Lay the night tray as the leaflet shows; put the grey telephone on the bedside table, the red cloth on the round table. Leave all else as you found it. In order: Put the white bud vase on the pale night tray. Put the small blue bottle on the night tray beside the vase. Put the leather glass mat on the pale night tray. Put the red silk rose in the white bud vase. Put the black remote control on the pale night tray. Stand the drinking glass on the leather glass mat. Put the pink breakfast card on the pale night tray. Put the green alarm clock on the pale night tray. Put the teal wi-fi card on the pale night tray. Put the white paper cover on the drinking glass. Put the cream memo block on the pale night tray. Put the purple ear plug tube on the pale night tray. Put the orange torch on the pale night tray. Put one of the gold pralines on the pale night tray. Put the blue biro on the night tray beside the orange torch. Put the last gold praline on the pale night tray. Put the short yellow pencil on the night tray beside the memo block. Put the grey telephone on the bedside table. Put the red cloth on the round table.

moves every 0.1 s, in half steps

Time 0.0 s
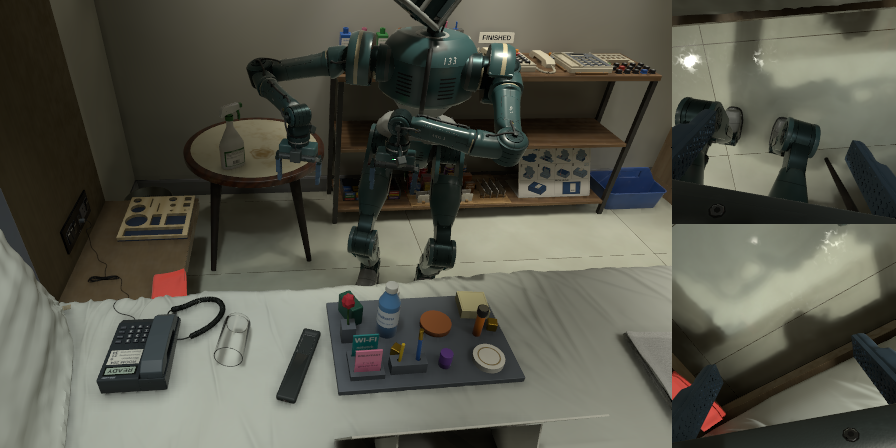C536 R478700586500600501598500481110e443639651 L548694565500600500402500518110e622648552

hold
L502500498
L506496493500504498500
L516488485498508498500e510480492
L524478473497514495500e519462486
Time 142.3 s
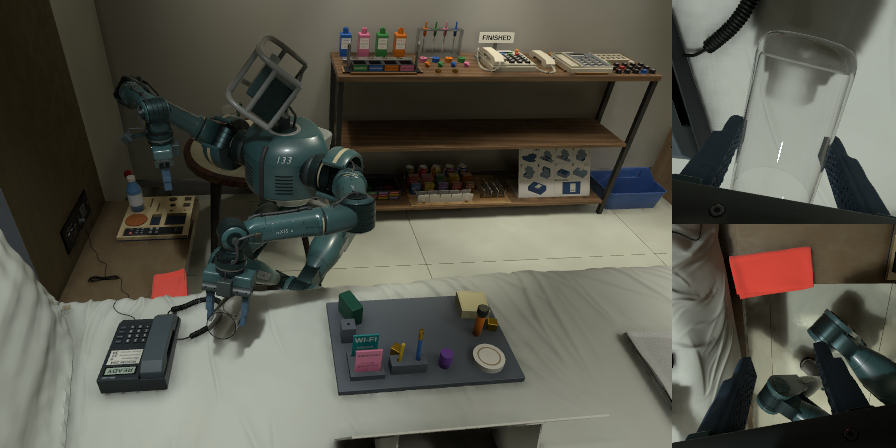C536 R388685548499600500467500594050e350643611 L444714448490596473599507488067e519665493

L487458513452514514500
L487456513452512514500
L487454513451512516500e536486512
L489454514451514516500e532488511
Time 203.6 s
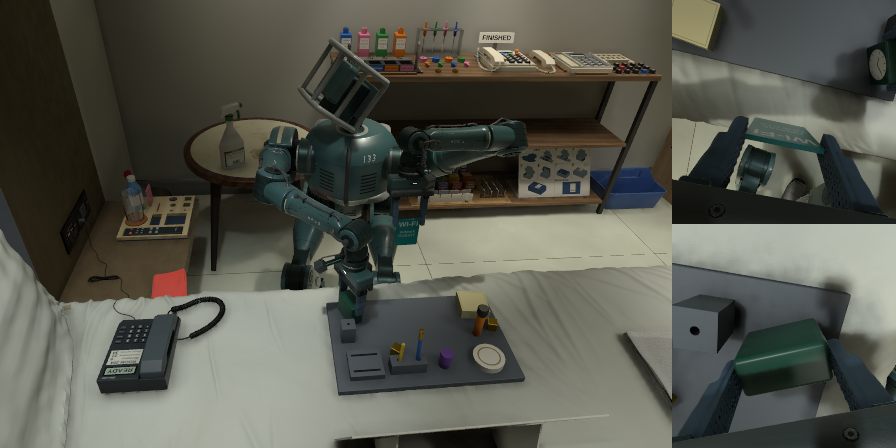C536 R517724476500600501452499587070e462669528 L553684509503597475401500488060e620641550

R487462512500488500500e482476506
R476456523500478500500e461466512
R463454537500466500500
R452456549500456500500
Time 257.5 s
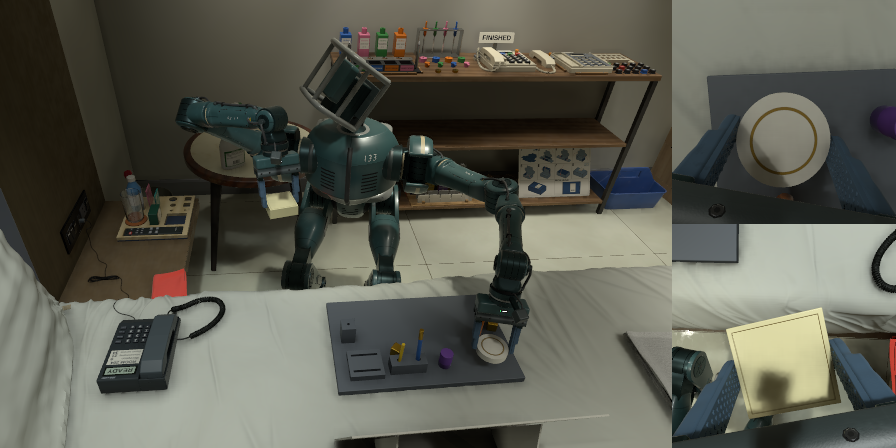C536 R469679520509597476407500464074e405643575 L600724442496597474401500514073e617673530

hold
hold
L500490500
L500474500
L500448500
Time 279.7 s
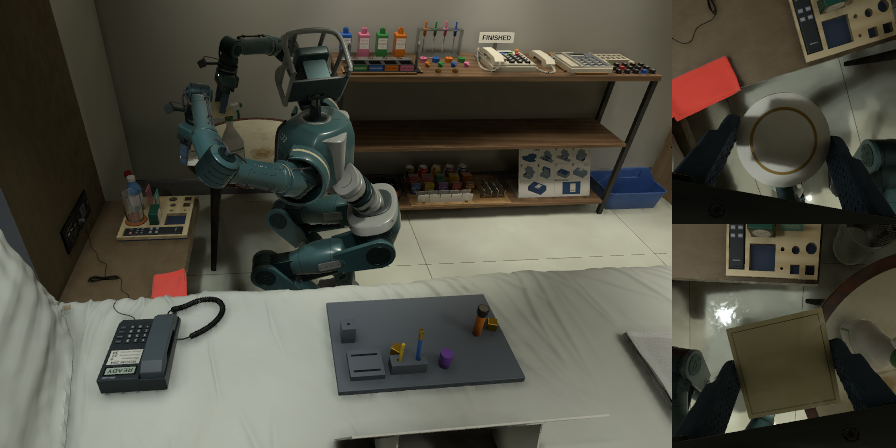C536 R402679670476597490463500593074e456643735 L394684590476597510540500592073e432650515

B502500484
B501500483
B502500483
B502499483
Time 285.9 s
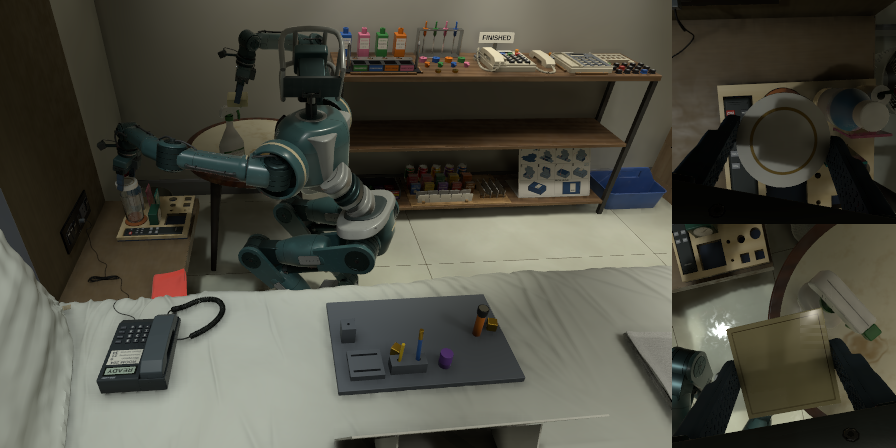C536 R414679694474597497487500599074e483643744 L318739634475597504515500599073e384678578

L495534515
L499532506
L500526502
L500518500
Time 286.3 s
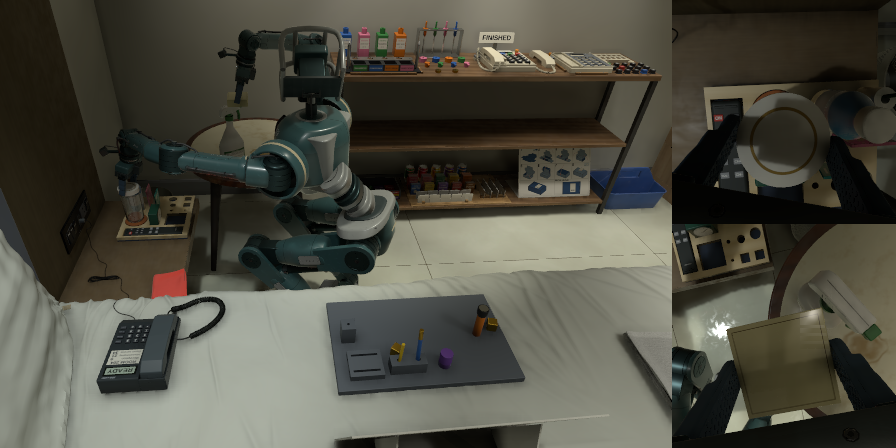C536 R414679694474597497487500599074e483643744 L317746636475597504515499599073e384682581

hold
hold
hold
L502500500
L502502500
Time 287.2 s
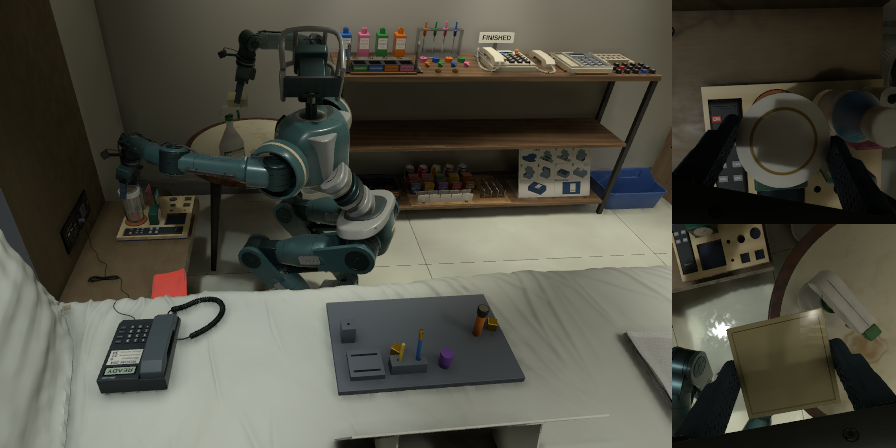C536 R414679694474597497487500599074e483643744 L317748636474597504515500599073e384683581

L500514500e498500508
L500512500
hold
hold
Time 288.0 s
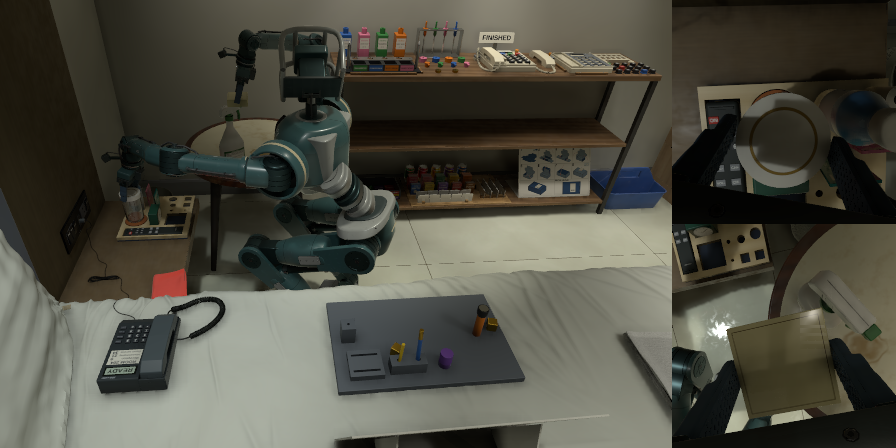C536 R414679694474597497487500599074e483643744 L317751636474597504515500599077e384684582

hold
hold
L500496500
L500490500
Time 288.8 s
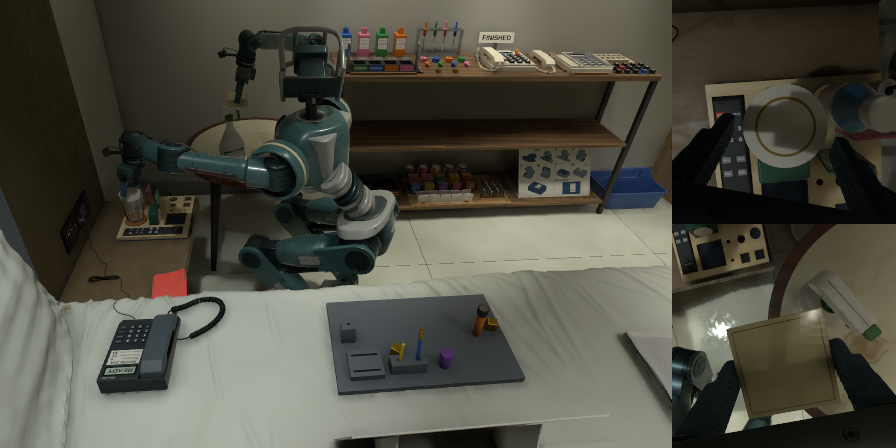C536 R414679694474597497487500599074e483643744 L320744635474596505519500598081e384679577

L556430478503524505500
L568430472503528507500e515450411
R492502492 L572430471503530507500e523452413
R480506481 L572430473503532507500
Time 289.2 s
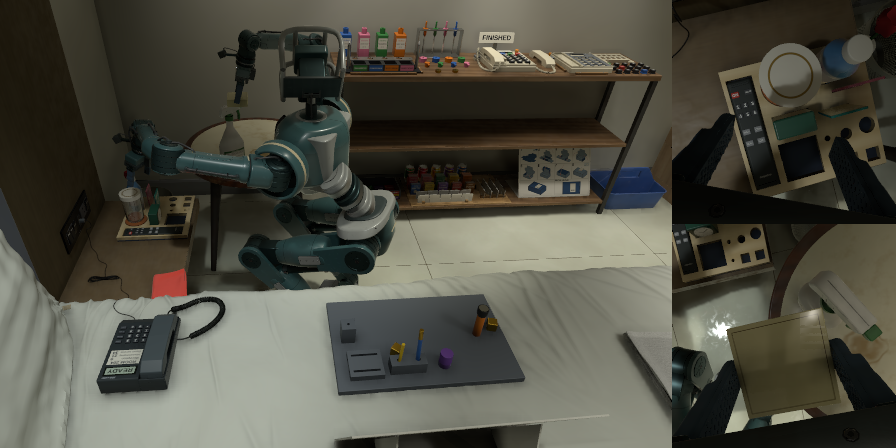C536 R413679693474597497487500599074e482643743 L333729630470595512537499593081e387669558

R463514465 L574430471503532505500
R446518449 L574428471503532505500
R432524436e429480452 L574428471503532505500
R423526430e423480442 L573430473503532505500
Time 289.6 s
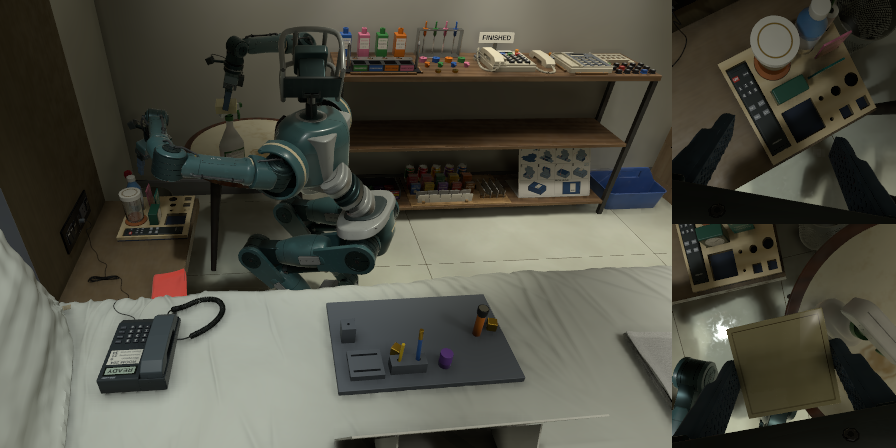C536 R403683683475597497487500599074e471640736 L349714624470593522558500581081e394664542

R422526428e422488438 L573430473505532505500
R420526427e420498433 L573430473505532503500
R420528425e423504430 L573428473505532503500
R420528427e426510426 L573428473505532503500
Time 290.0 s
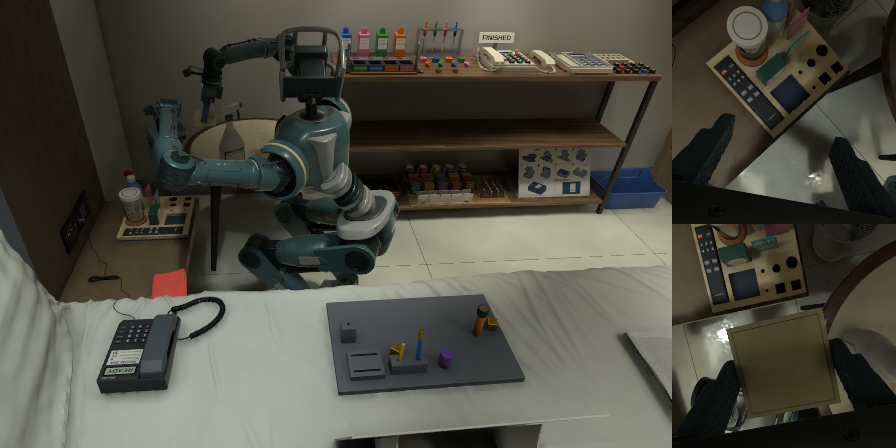C536 R386689668475597497487500599074e453639721 L365698618472591532575500566081e402662530

R420528427e429516421 L571432475505530503500
R421528429e434522418 L562442477503526503500
R428538435e441530424 L549454482503520503500
R439550444500502502500e451536436 L532468486502514500500
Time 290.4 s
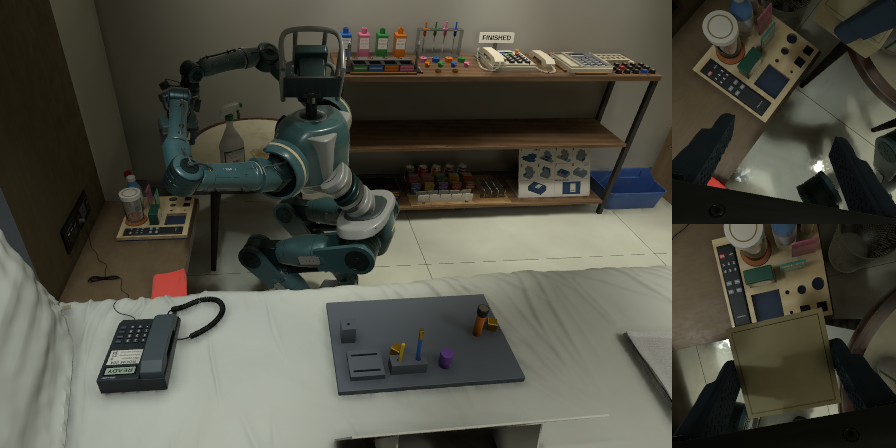C536 R370696652475597497487500599074e439644704 L378686613476588540586500551081e408662523

R454568459e461540455 L518482494502508500500
R467586472e469540473
R479600483500500502500e472544488
R486606489e473546492
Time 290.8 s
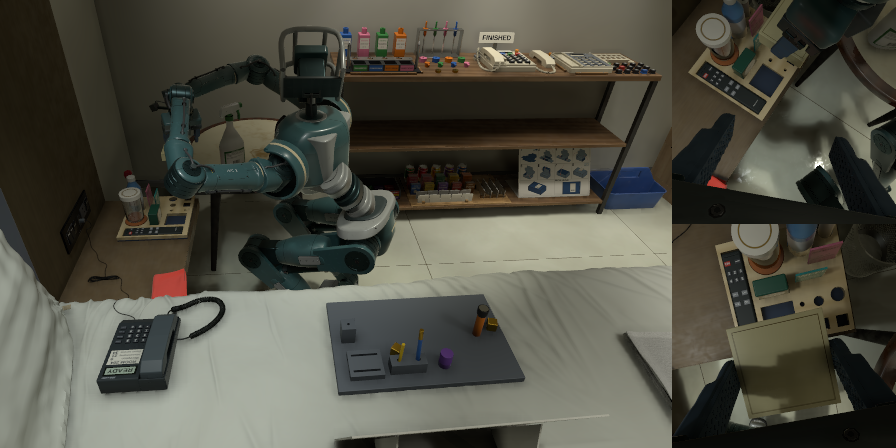C536 R362711646475597497488500599074e432653697 L381684613477588542588500547081e409662521

R488608491e477548493
R488608491e476552489
R490608492e477556485
R490610492e480556481
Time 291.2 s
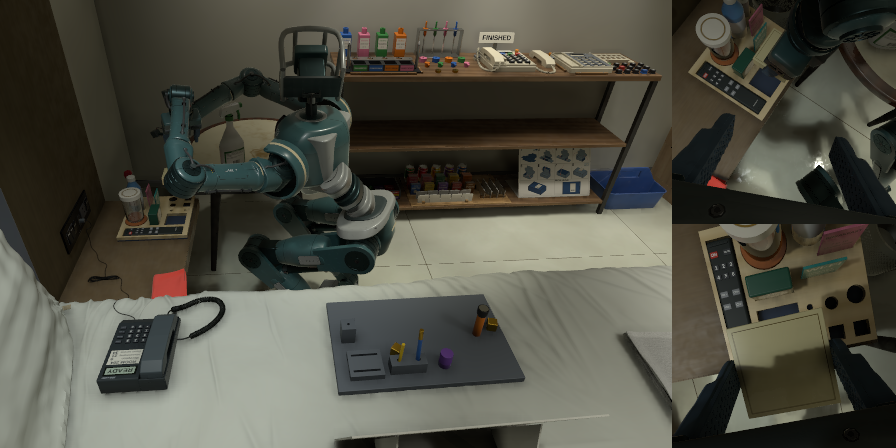C536 R360738643474597497488500599074e427664694 L380684613477588542588500547081e409662522

R488610489
R488608489
R490600492
R492592492e491574484
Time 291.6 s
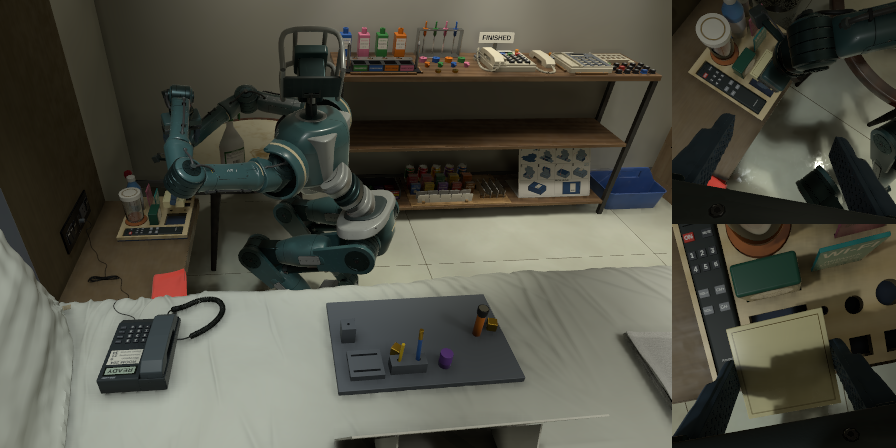C536 R357761641474597497488500599074e423679690 L380684613477588542588500547081e409662522

R493570494
R495548495
R496522499
hold
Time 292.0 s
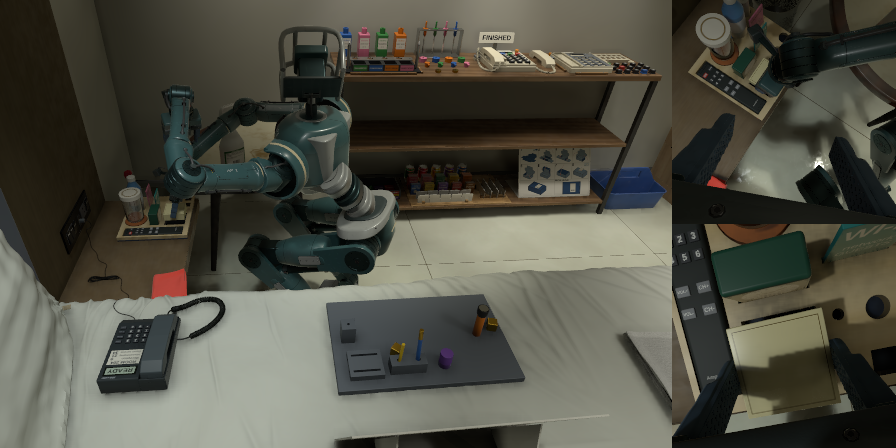C536 R356772640474597497488500599074e422688687 L380684613477588542588500547081e409662522

hold
R498504500
R496512499
R498516500500502500500
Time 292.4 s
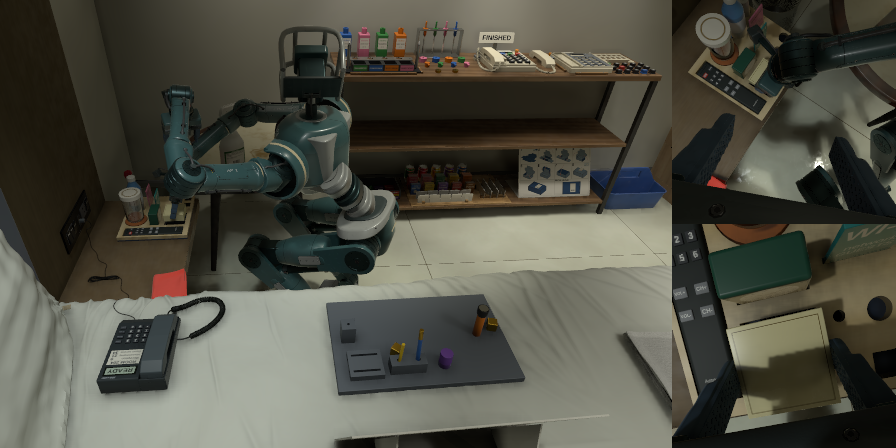C536 R356774640474597497488500599074e422690686 L380684613477588542588500547081e409662522

R498512500
R498506500
R500502500
hold
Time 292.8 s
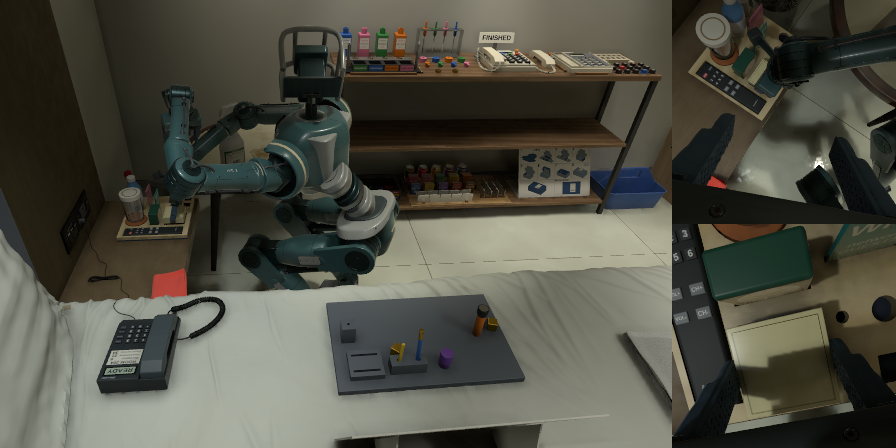C536 R356775640474597497489500599074e422691686 L380684613477588542588500547081e409662522

hold
R500504500e500512502
R500510500e501522504
R500514500e502522502
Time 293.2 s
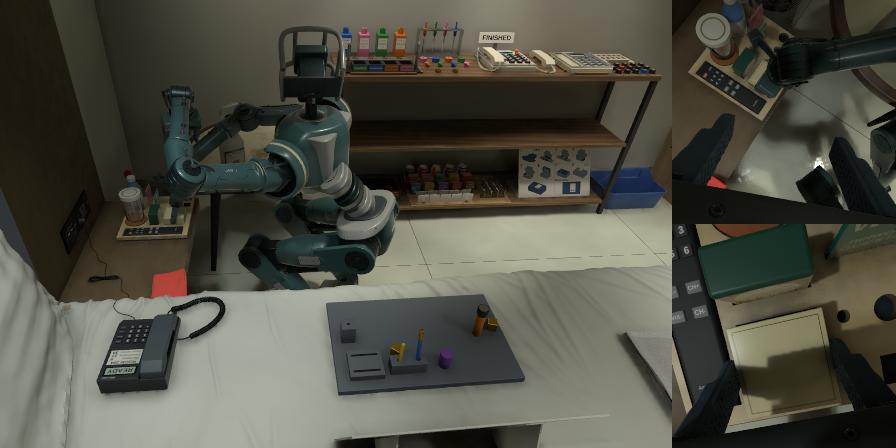C536 R356777640474597497489500599074e422693686 L380684613477588542588500547081e409662522

R500514500e502516500
R500514498
R500512500
R500508500
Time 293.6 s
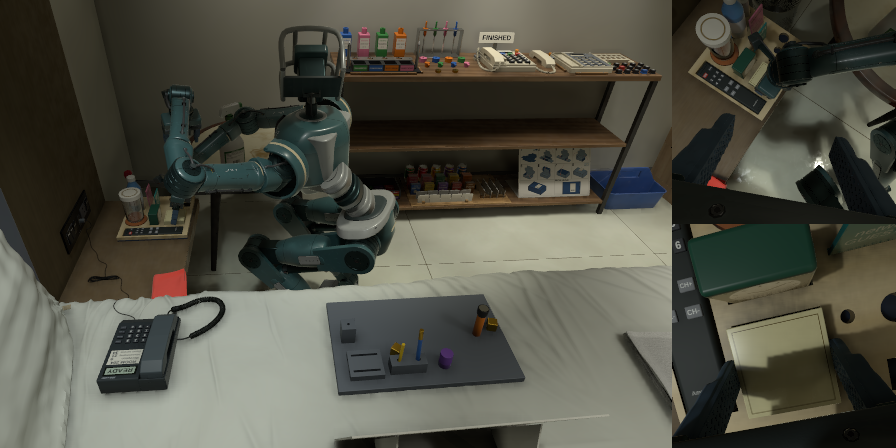C536 R356780640474597497489500599074e423696686 L380684613477588542588500547081e409662521

R500502500
hold
hold
hold
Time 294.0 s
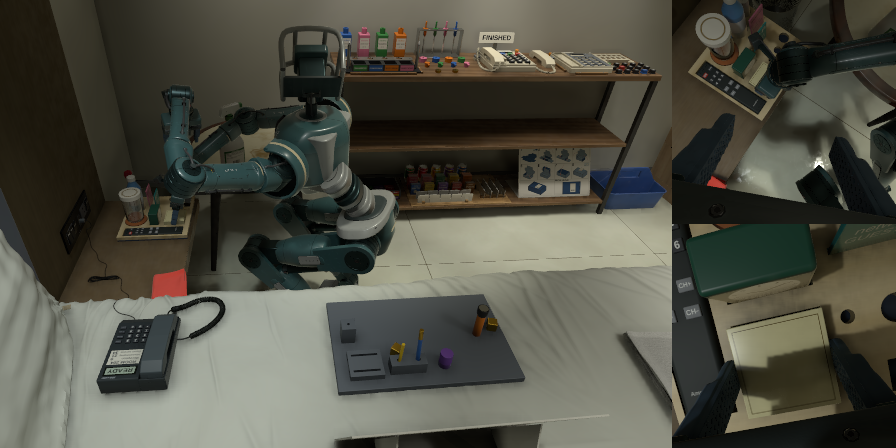C536 R356780640474597497489500599074e423697686 L380684613477588542588500547081e409662521

hold
hold
R500500498
hold
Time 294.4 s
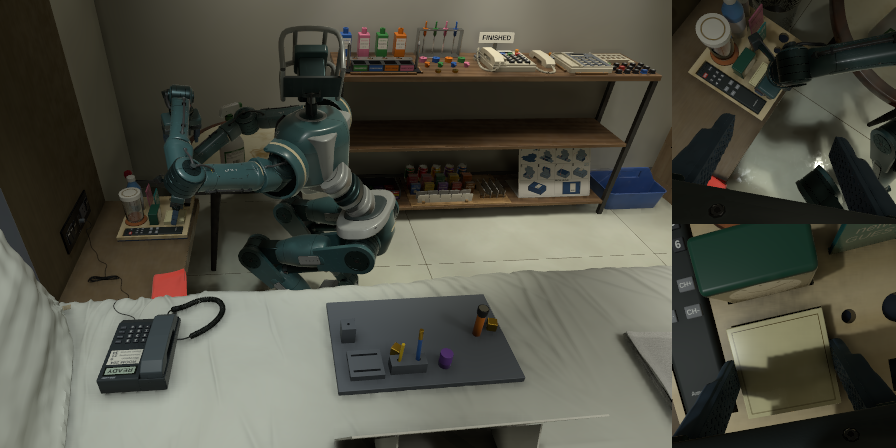C536 R356780640474597497489500599074e423697686 L380684613477588542588500547081e409662521

hold
hold
hold
hold
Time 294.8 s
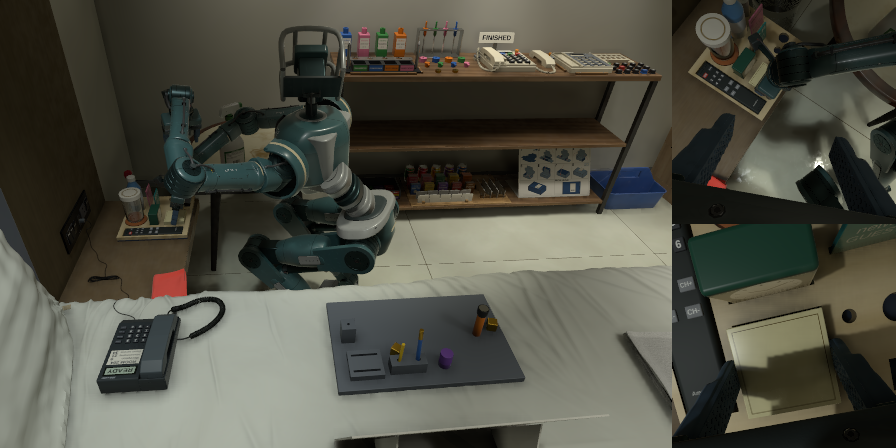C536 R356780640474597497489500599074e423697686 L380684613477588542588500547081e409662521

hold
R500500500500500500510
R500500500500500500505
hold
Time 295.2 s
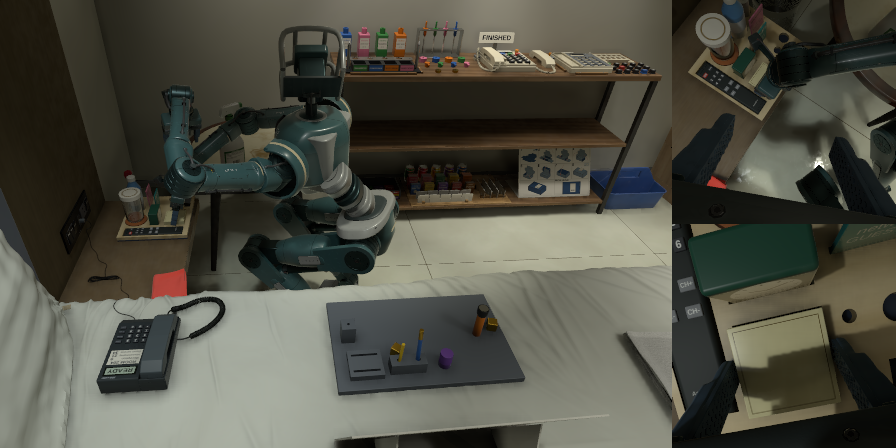C536 R356780640474597497489500599079e423697686 L380684613477588542588500547081e409662521

hold
hold
R500496500
R502486500
R506472501
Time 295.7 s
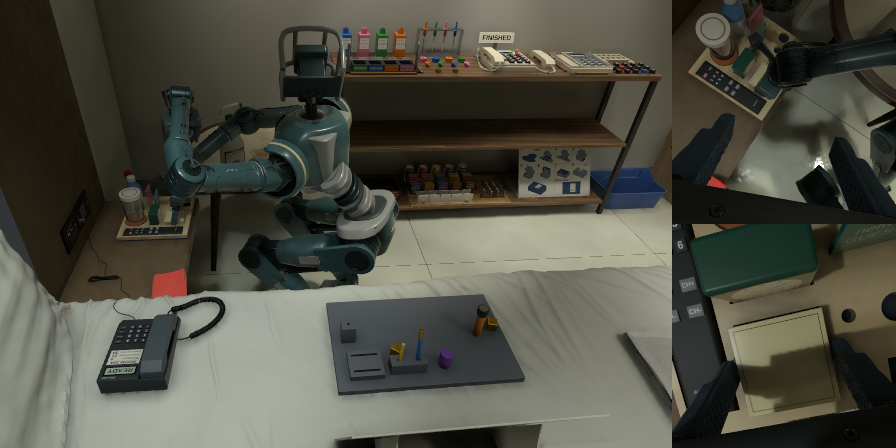C536 R356779640474597497489500599079e423696686 L380684613477588542588500547081e409662521

R510456502
R511436505
R513420507
R512406509e504434528
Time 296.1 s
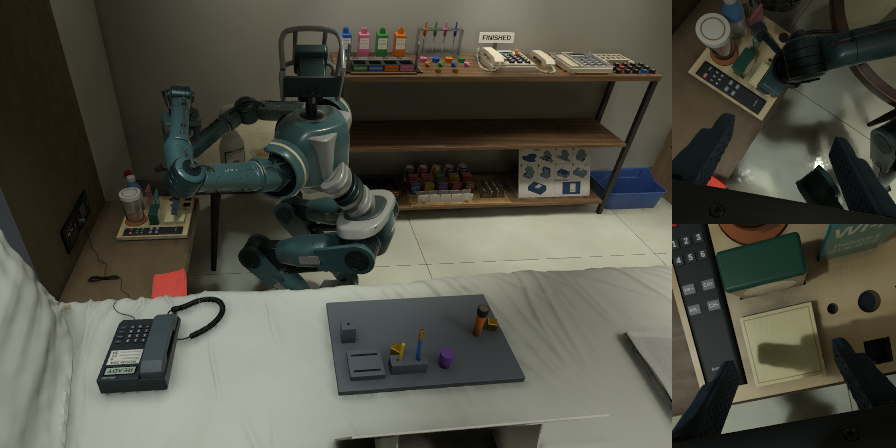C536 R358768640474596497489500599079e423687692 L380684613477588542588500547081e409662521

R510400508e507434524
R510398510e511440525
R510398510e514440521
R510398510e513442515
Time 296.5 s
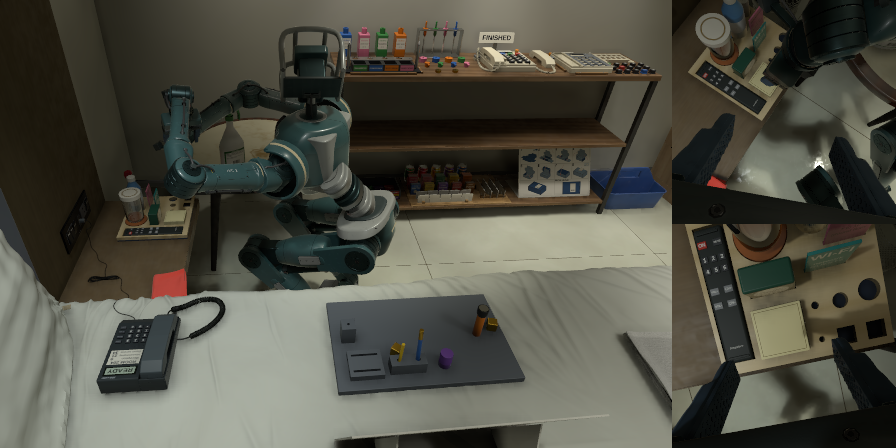C536 R360744643474596497489500599079e425673697 L380684613477588542588500547081e409662522

R510396510e515446514
R510396510500502500500e518448512
R508398510500504500500e519450508
R508398510500506502500e519450506
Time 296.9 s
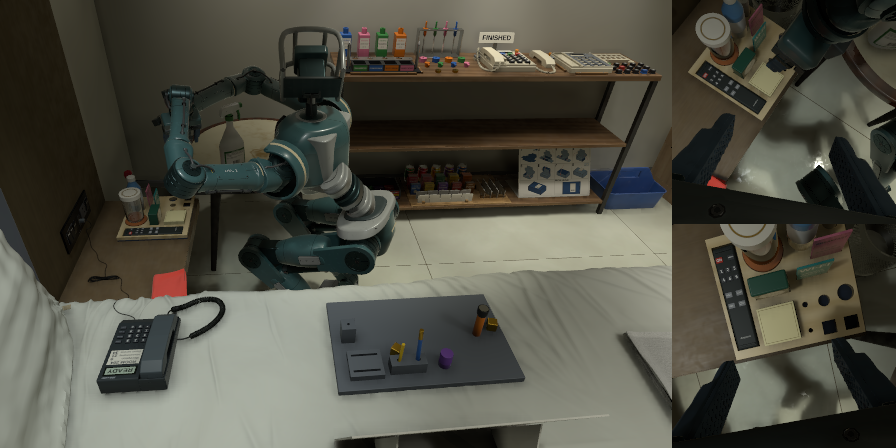C536 R362722645473596497490500600079e429661700 L380684613477588542588500547081e409662522

R510400512501508504500e523450507
R515404518501512506500e528450512
R523418526500514508500e532454523
R536434543500514508500e540458544
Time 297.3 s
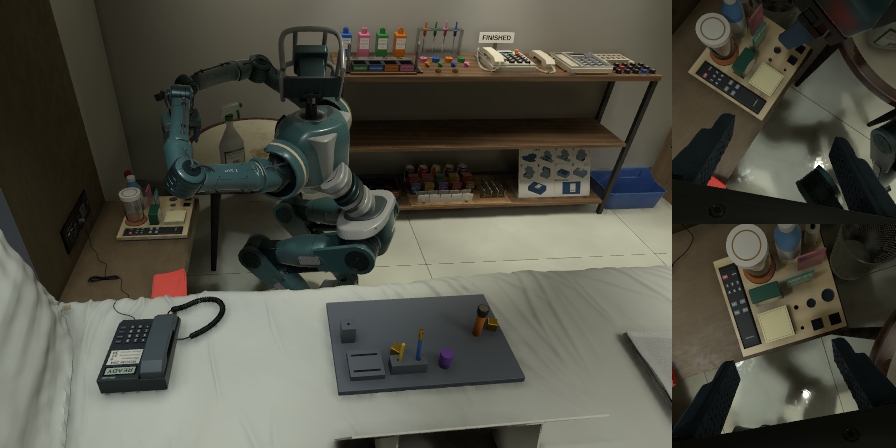C536 R365701649469595500499500600079e434651703 L380684613478588542588500547081e409662522

R547452557501512506500e546464559
R557468568501512506500e554472571
R563476575501514506500e563476575
R567480578501514506500
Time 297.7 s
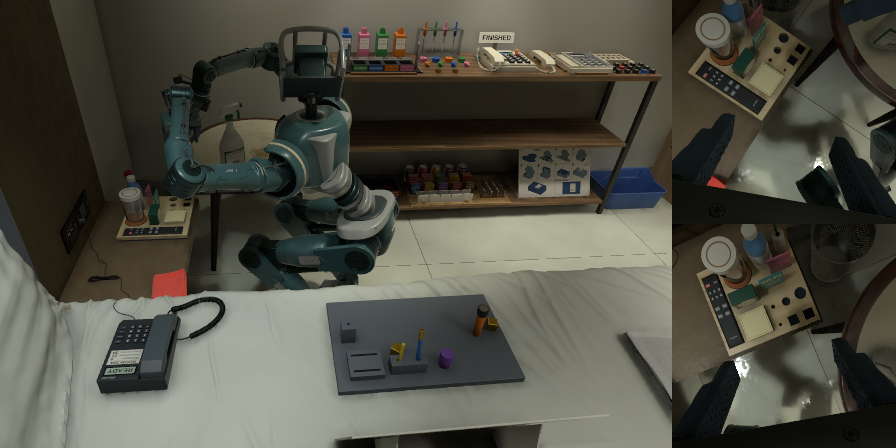C536 R375694661464593503507499600079e446644718 L380684613477588542588500547081e409662521

R567480578501514506500
R567478578501514506500
R567478578501514506500e578496562
R569480579503514507500e584498557
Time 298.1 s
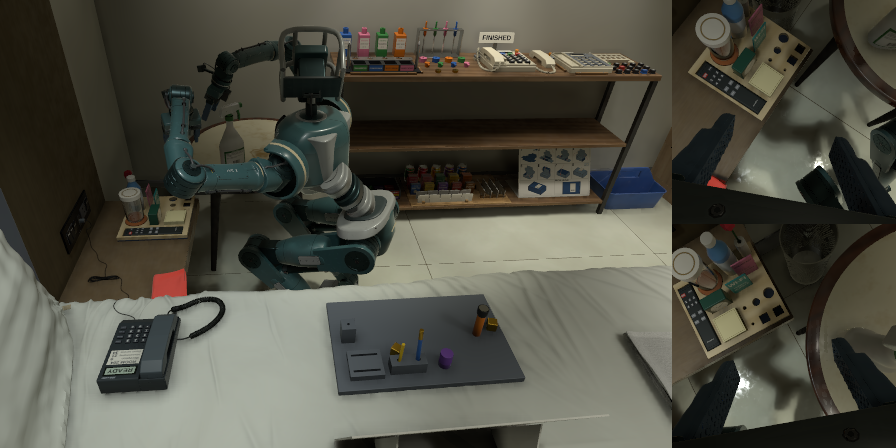C536 R391688680459591508518500598079e462643733 L380684613478588542588500547081e409662522

R565480576503512507500e581506553
R560480571501512504500e576514547
R552484563501510504500e566516537
R537488545502508502500
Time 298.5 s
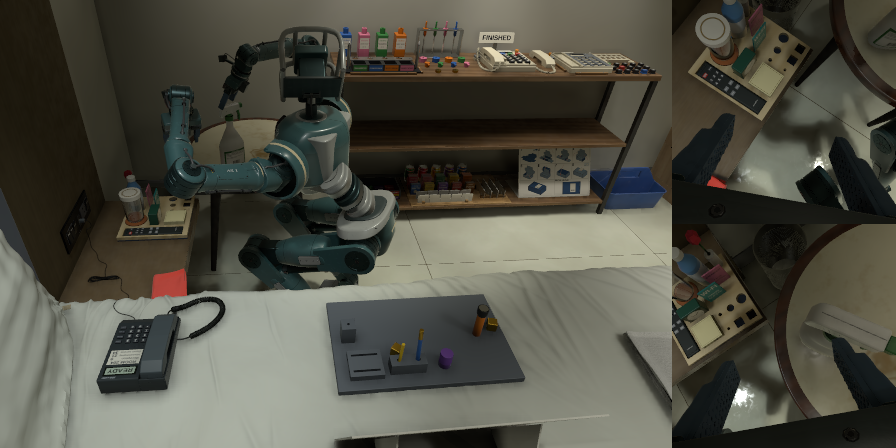C536 R403685693456589512526500597079e478645743 L381684613478588542588500547081e409662522

R523492527
R510496512500502500500
hold
R500500500
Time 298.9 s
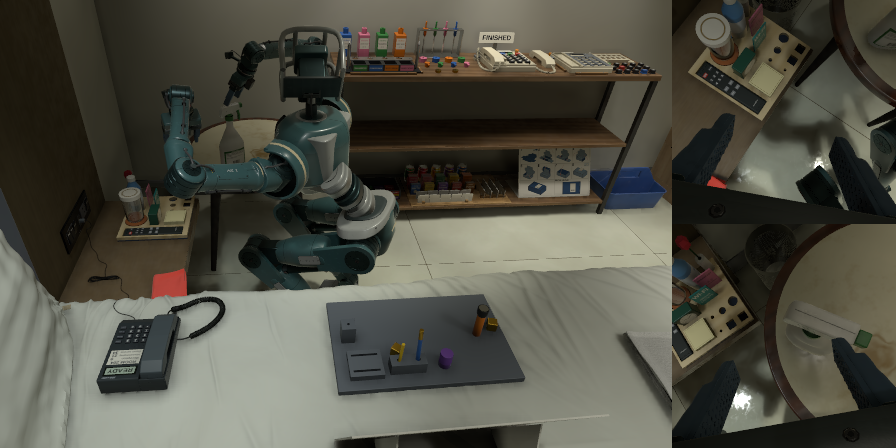C536 R407683698455588513529500596079e482647746 L380684613477588542588500547081e409662522

hold
B500500502
B498500510
B495501525
B491502541
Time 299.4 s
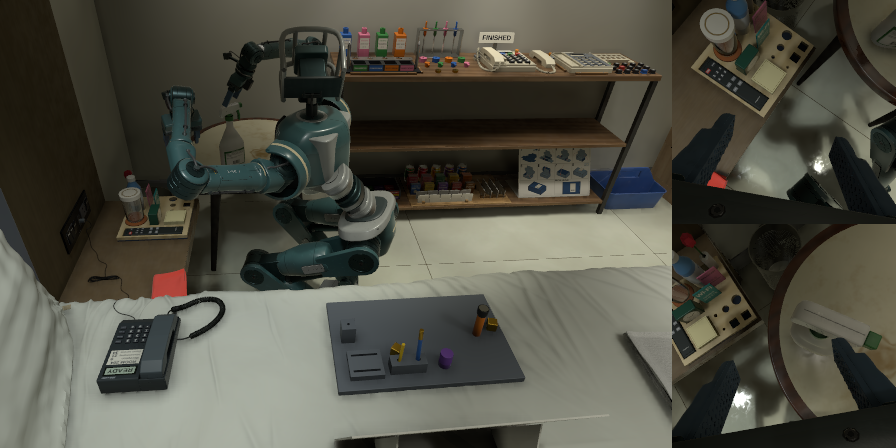C536 R406683695455588512525500597079e479647745 L382684609476588541586500550081e413662518

B489502554
B487502563
B486502570
L500500500 B486502571
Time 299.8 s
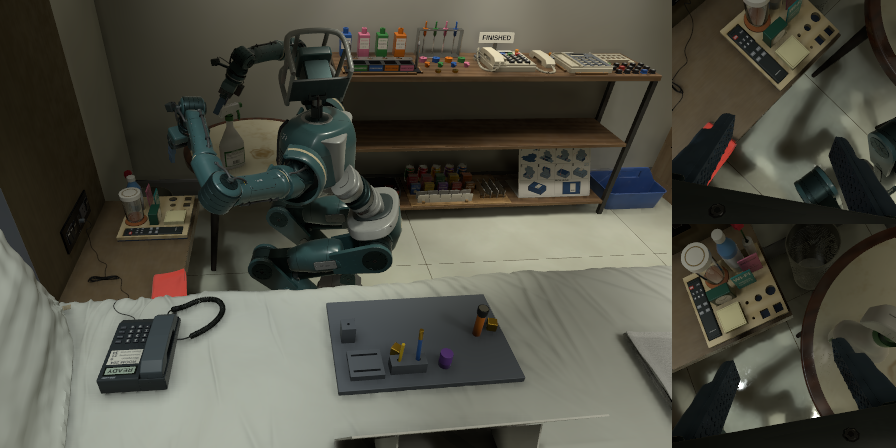C536 R399683676453588504508500600079e462647738 L391684586469588536576500565081e438662503

B486501569
B487501563
B489502554
B492502540
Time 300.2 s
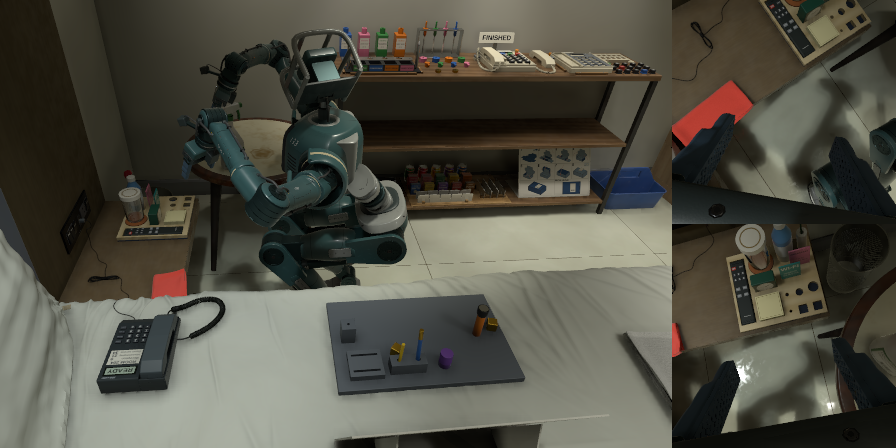C536 R396683655453588495489500599079e446647728 L405684566463588530562500578081e467662493

B495501525
B498500511
B499501510
B497502522
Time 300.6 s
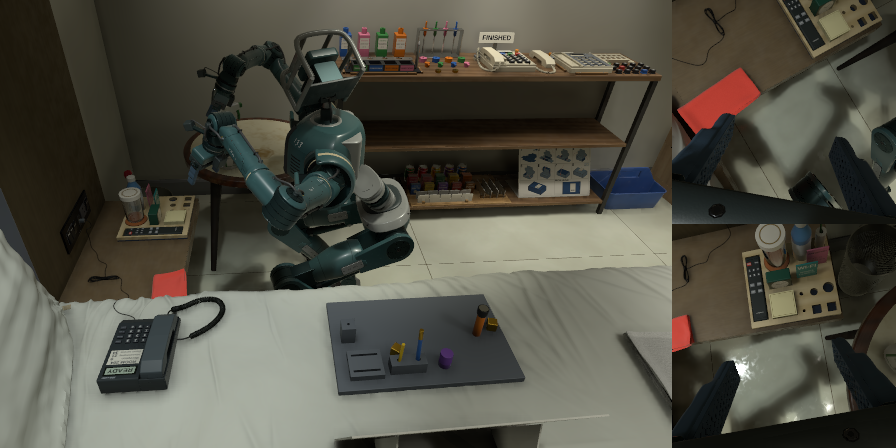C536 R395683649454588492483500599079e442647724 L409684560461588527558500581081e475662491

B493504539
B490505553
B489506563
B488507569
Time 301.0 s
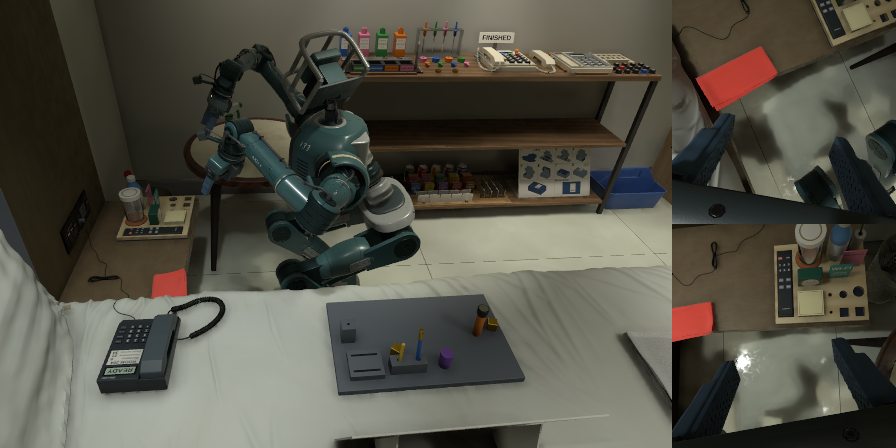C536 R396683631455588485469500595079e431647713 L423684546458588521546500589081e498662487

B487507572
B487507570
B489506564
B491505555
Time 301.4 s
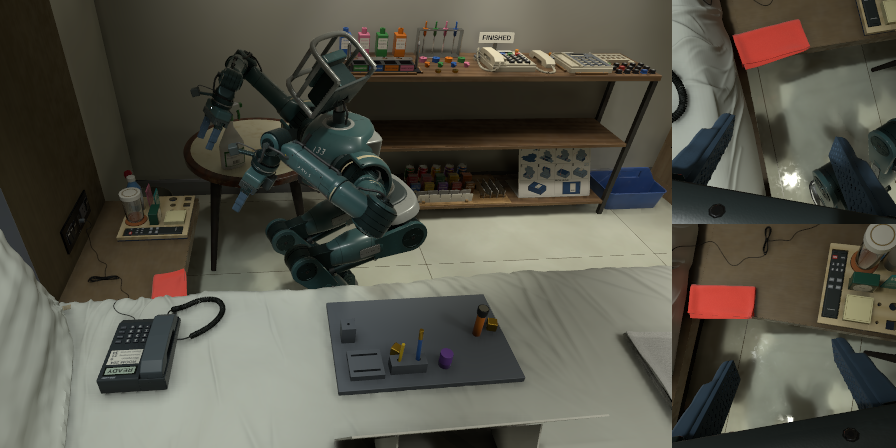C536 R401683609459588478452500588079e419647693 L443684530455588513529500596081e531662486

B493504542
B495502526
L500500500500500498500 B498501512
B499501510
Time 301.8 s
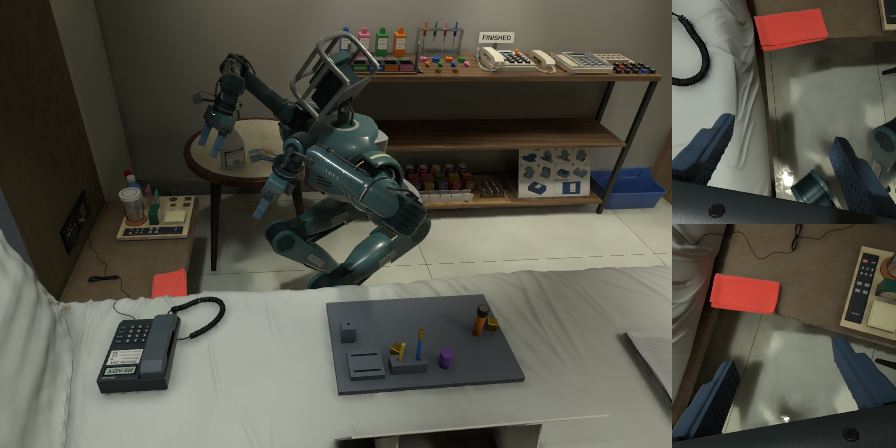C536 R406683597461588473443500582079e415647684 L456684522454588508518500598081e545662488

B498503521
B495506538
B493509552
B492510562
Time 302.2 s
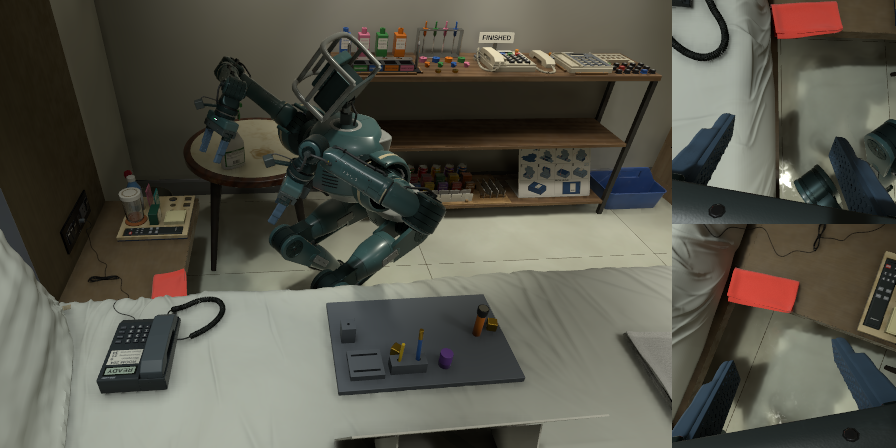C536 R411683585464588469435500576079e411647673 L468684516453588504508500600081e560662491

B491510569
B490510571
B490511570
B492510564
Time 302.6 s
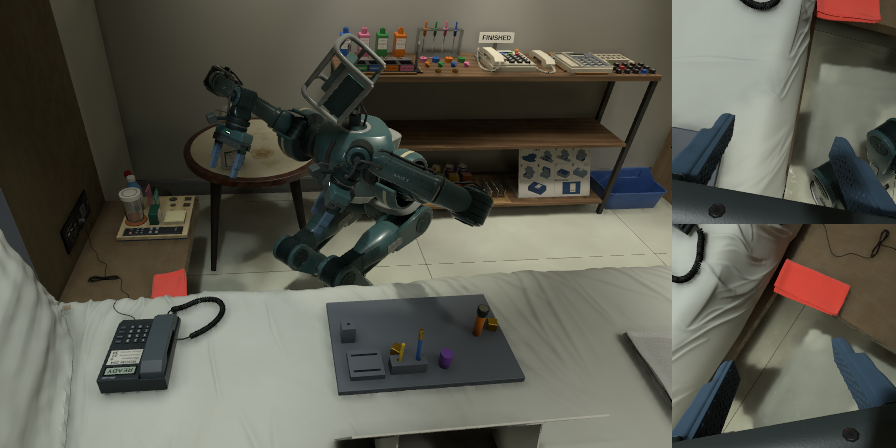C536 R425683562471588463421500561079e408647649 L496684507453588494487500599081e591662501

B493508555
B495506542
B496504527
B499502512
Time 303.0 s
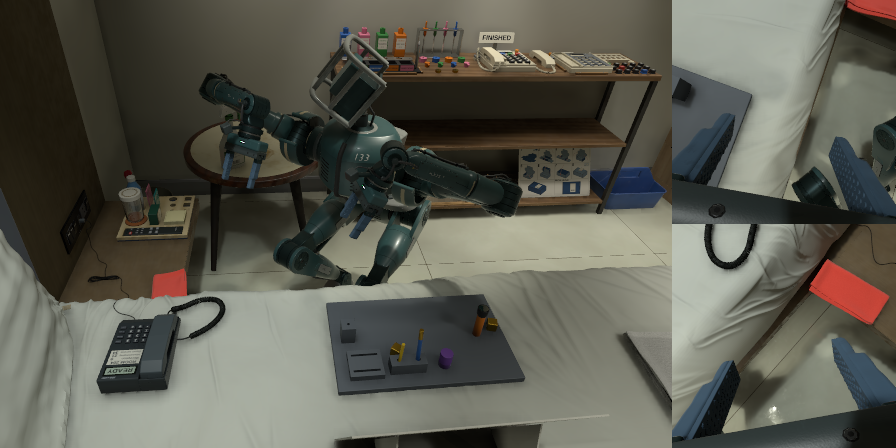C536 R437683549477588459413500550079e408647633 L514684504455588488474500597081e609662511

B499502510
B499504521
B497507538
B496510553
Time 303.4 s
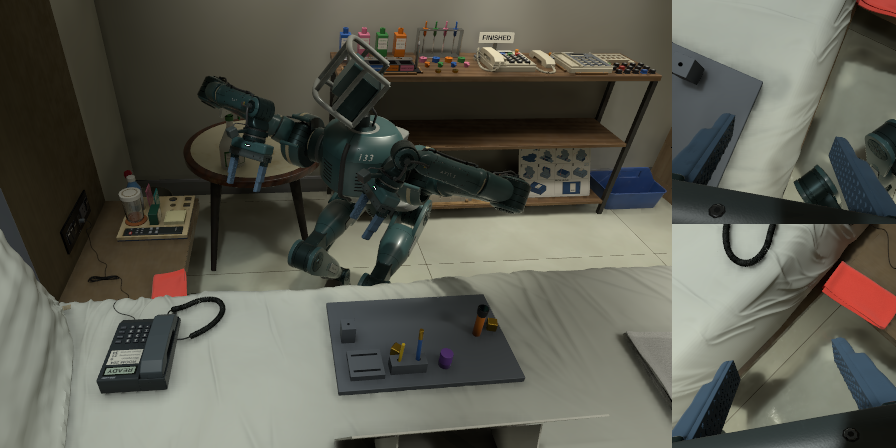C536 R443683543479588458410500544079e409647625 L523684503456588485468500595081e617662515

L500500500 B495513563
B495514570
B495514571
B495513569
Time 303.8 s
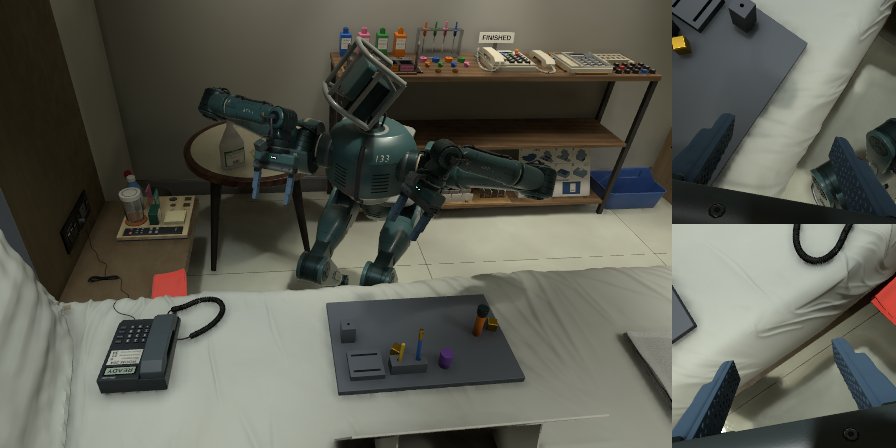C536 R465683526488588455403500526079e415647600 L551684502459588477450500586081e641662534

B495512563
B496510554
B497507541
B498505526
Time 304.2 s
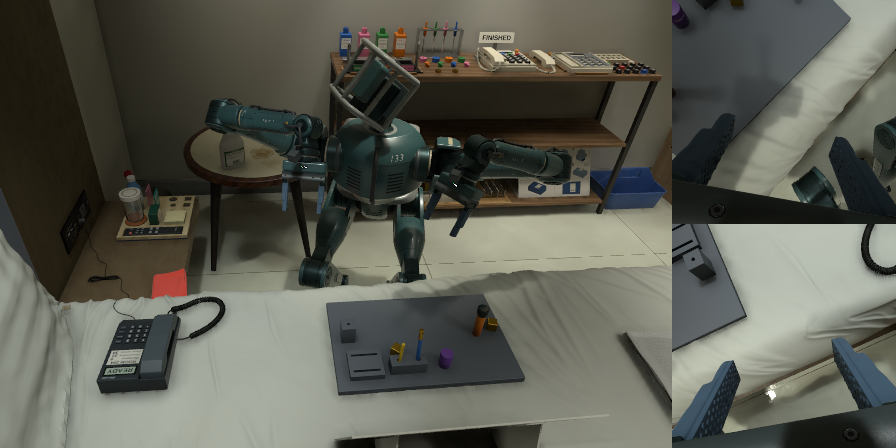C536 R485683516495588453400500510079e424647580 L574684507464588470436500577081e658662552

B500502512
B500502511
B500504522
B500508539
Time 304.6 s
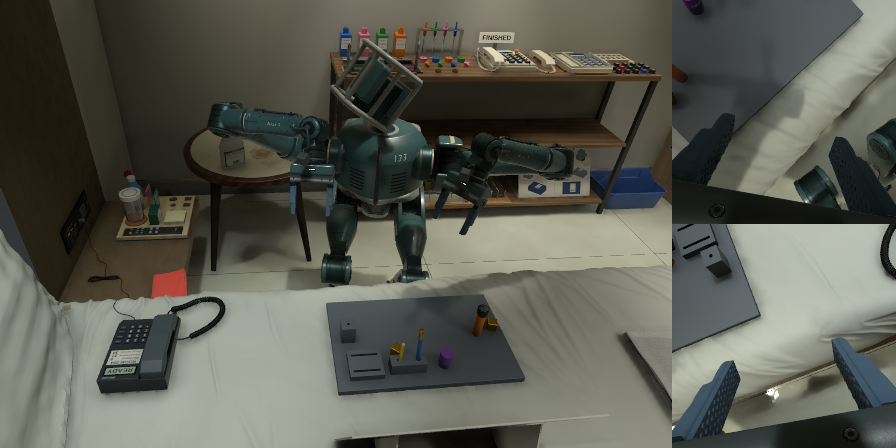C536 R491683514498588453400500505079e427647575 L580684509465588469433500574081e662662558

B500511553
B500513564
B500515570
B500515572
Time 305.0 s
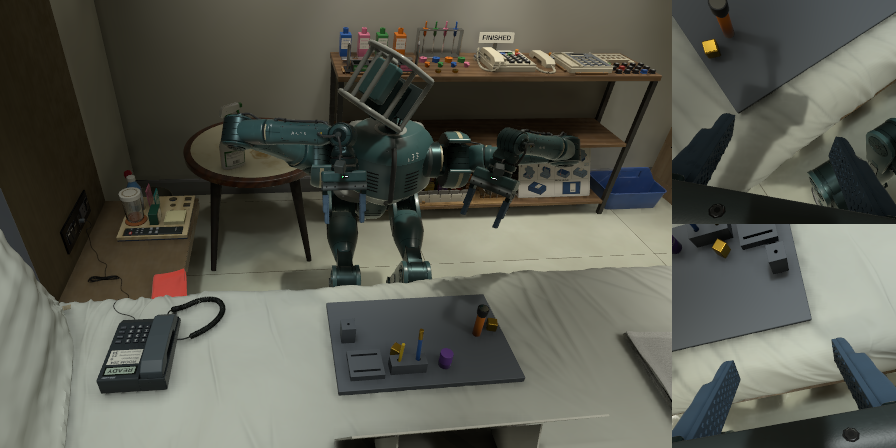C536 R515683506506588454401500487079e441647554 L604684516471588463420500561081e675662580

B500514569
B500513563
B500511554
B500508541
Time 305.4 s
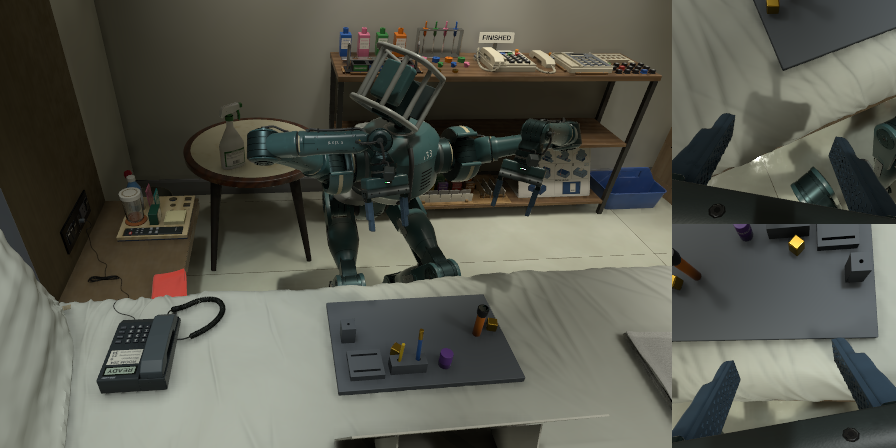C536 R542683502515588456405500468079e460647536 L627684529479588458410500545081e685662605

B500505526
hold
hold
hold
